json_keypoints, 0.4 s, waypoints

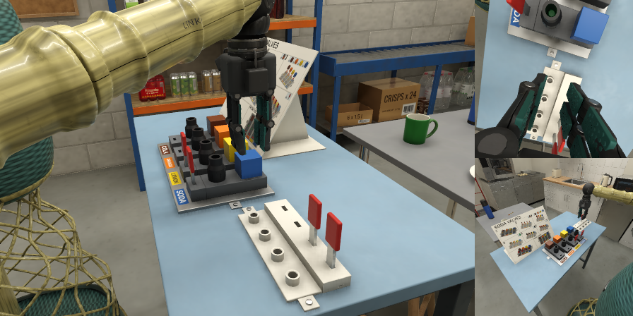R 617 -427 165, 1 0 -100, 100 4 1, 31. Base. Camera 445 -998 405, 23 88 -42, 96 -27 -4
{"arm": {"points": [616.2, -427.3, 285.2, 591.3, -428.3, 165.1, 642.4, -426.2, 165.4]}, "base": [0.0, 0.0, 0.000]}

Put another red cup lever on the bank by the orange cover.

{"arm": {"points": [680.5, -558.0, 255.8, 656.2, -559.9, 135.6, 707.3, -557.9, 136.1]}}
